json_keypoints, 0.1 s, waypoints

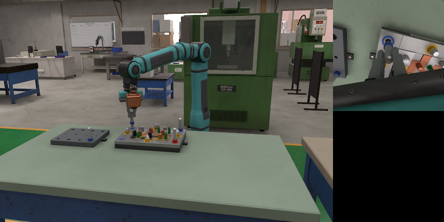R 585 -202 958, 0 0 -100, -61 80 0, 16. Camera 1772 459 1331, -90 -36 -26, -37 93 -1
{"arm": {"points": [585.2, -202.6, 1077.7, 595.7, -216.7, 957.6, 573.9, -188.1, 957.7]}}

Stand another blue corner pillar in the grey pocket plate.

{"arm": {"points": [584.6, -203.0, 1067.7, 594.4, -215.9, 947.7, 574.4, -189.7, 947.7]}}
